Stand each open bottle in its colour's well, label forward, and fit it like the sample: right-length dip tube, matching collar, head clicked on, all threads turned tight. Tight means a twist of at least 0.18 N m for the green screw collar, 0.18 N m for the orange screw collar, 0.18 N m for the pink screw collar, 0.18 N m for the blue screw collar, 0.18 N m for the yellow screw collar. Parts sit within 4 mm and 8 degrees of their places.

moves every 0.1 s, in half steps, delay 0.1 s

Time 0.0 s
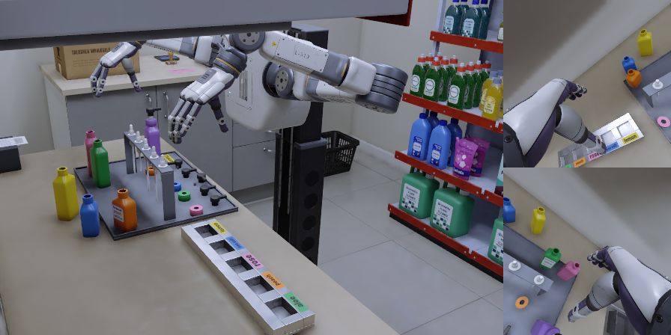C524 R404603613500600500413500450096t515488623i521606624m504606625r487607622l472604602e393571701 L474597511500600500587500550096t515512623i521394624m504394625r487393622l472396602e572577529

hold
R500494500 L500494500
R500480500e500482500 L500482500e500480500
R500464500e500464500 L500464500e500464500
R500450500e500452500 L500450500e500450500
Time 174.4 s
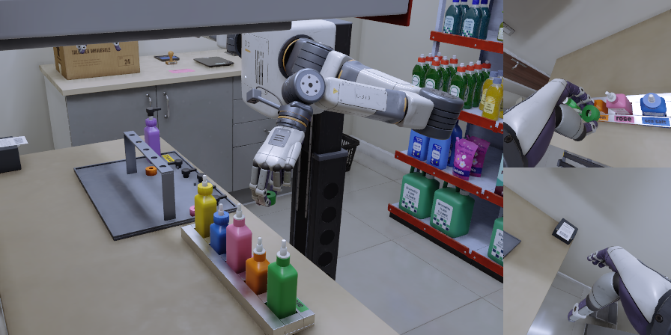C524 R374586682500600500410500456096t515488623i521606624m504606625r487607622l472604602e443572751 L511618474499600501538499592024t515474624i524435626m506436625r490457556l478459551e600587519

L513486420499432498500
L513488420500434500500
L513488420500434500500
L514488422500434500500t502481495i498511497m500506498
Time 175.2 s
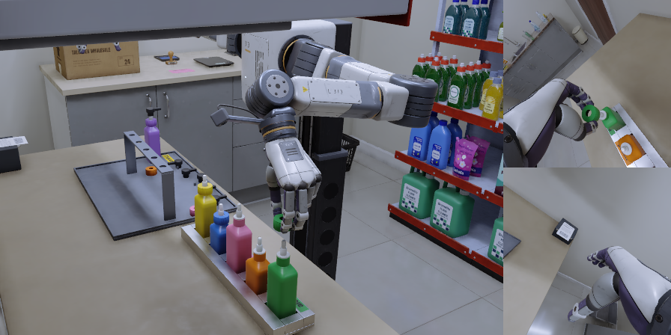C524 R374586682500600500410500456096t515488623i521606624m504606625r487607622l472604602e443572751 L516617444499600500446500584024t515474624i524435626m507436625r490457556l478459551e579576503

L502522496499478498500t501485496i498510497m500505498
hold
hold
hold
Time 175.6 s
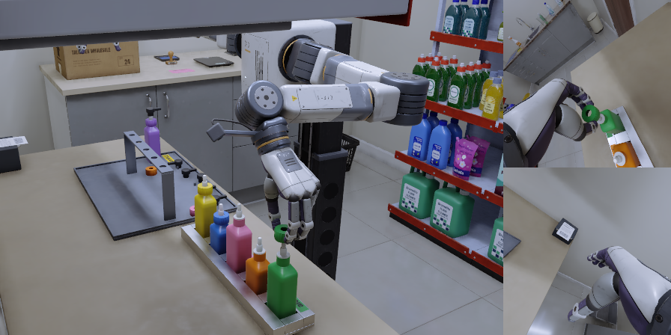C524 R374585682500600500410500456096t515488623i521606624m504606625r487607622l472604602e443572751 L517618444500600499441500581024t515474624i524435626m507435625r490457556l478459551e576575502

L500514503501502502500
L500530503
L501538502
L500538500
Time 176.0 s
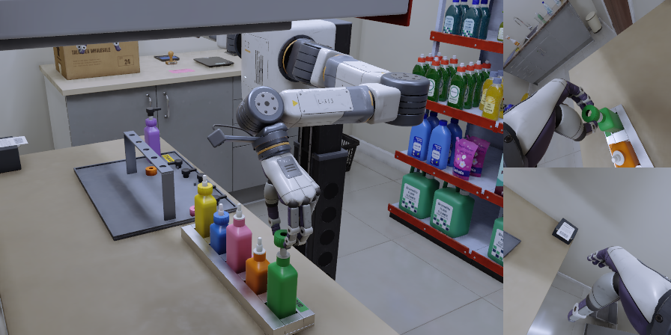C524 R374585682500600500410500456096t515488623i521606624m504606625r487607622l472604602e443572751 L517623444499600500442499581024t515474624i523435626m507435625r490457556l478459551e577576503

L500536500
L500530500
L500518500
hold
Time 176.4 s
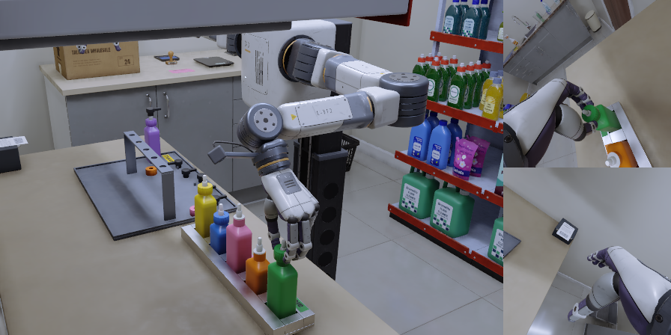C524 R374585682500600500410500456096t515488623i521606624m504606625r487607622l472604602e443572751 L517629444499600500441500581024t515474624i523435626m507436625r490457556l478459551e577576503

hold
Lt502485496
hold
L500502500501520502500
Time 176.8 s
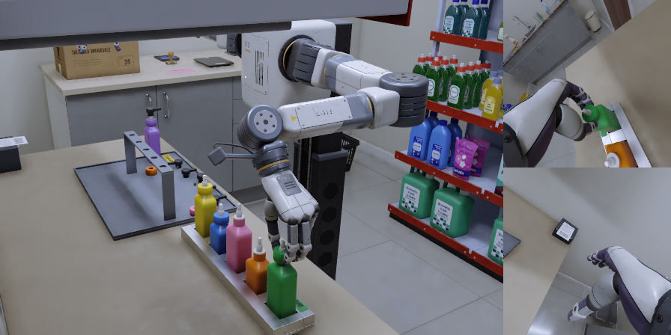C524 R374585682500600500410500456096t515488623i521606624m504606625r487607622l472604602e443572751 L517629444499600500442500582024t515474624i523435626m507436625r490457556l478459551e577576503

L500502500501548502500
L501502502500576500500t502483496i499511497e559524534
L501502502500598500500t502481494i499512496m499506498
L500502500500608500500t502479494i498513496m499507498e568534547
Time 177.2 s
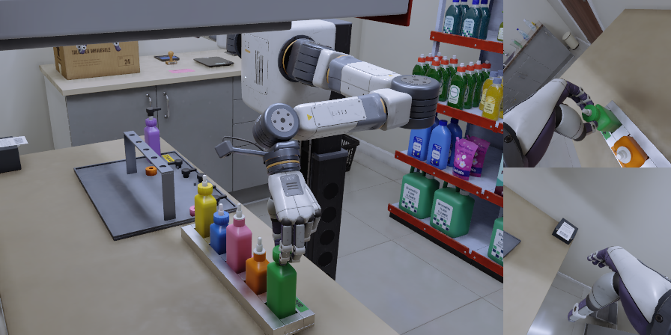C524 R374585682500600500410500456096t515488623i521606624m504606625r487607622l472604602e443572751 L517629444499600501495499600023t515474624i524435626m506436624r490457556l478459551e587579508

L499504498500610500500t502478494
L499502498501602502500e539498530
L502502499501596502500
L500502500500590500500
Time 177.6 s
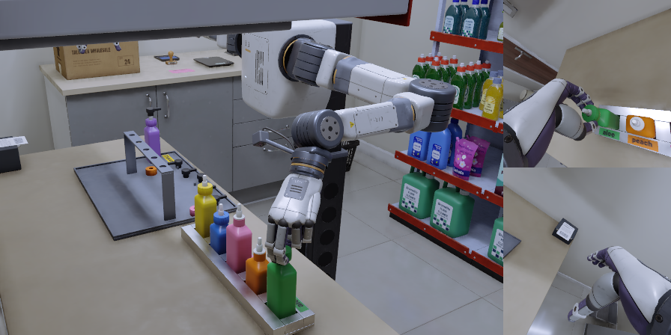C524 R374585682500600500410500456096t515488623i521606624m504606625r487607622l472604602e443572751 L516629444500600502555498584023t515473624i523434626m506437625r490457556l478459551e595581514

L499502498500588500500
L499504498501586502500
L500504497501590502500
L500504500500596500500
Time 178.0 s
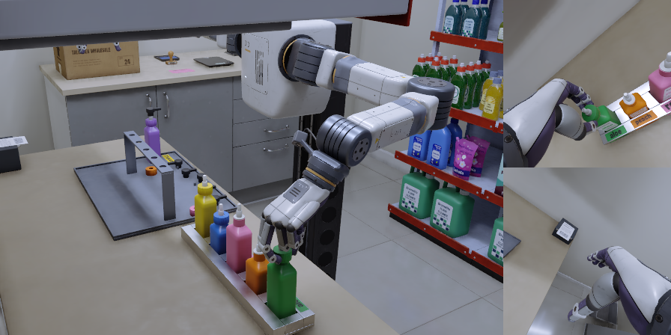C524 R374585682500600500410500456096t515488623i521606624m504606625r487607622l472604602e443572751 L516629444501600501596499529023t515473624i523434626m506437625r490457556l478459551e592580511

L500504500500604500500
L498504501500608500500
L498504501500610500500
L498504501502614499500
